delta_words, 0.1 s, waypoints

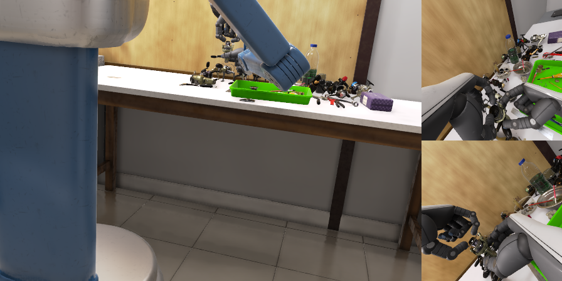R 94 147 1937, -68 11 72, 73 9 67, 23, tips 20 43 176, 33 87 178, 8 88 177, -15 61 79, -31 59 72. L 86 89 1955, 1 99 -14, -70 -9 -71, 6, tips 14 -46 155, 36 -83 157, 9 -64 107, -14 -58 95, -30 -56 85. Camera 1040, 2 28 96, 100 -8 0

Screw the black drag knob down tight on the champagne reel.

R right 1 tipaway 0 close 15t505534488i497479492m500486494r500500500l501499500 L up 1 cw 1 tipleft 1 close 1t513498499i489502499m501501499r500500500l500500500
